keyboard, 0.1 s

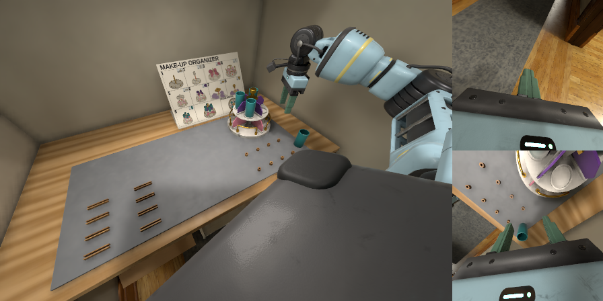R 232 315 531, -1 100 0, -1 0 100, 61. L -19 911 -465, 54 57 -62, -76 0 -65, 0. Base. Head -41 47. Camera 1299, 0 74 68, 100 0 0

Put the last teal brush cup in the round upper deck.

R> d18 f9 s7 e11
